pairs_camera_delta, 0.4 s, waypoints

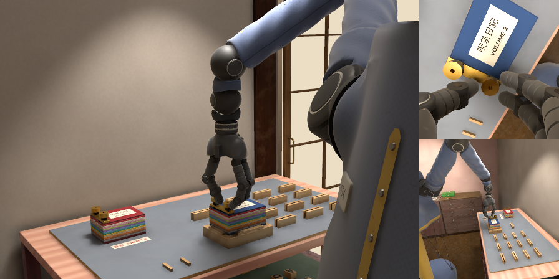R 47 156 1338, 2 98 20, 84 9 -54, 27, tips 0 -26 176, 15 24 178, -15 25 178. Base. Camera 552, -2 -98 -20

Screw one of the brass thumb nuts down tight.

position x=+0 y=+1 z=-2 rotation rx=-1.3 ry=-43.7 rz=-8.4 thumb thumb_x=+0 thumb_y=+0 thumb_z=+0 index index_x=+0 index_y=-1 index_z=+0 middle middle_x=+0 middle_y=+0 middle_z=+0 | base forward=+0 left=+0 turn_left=+0.0
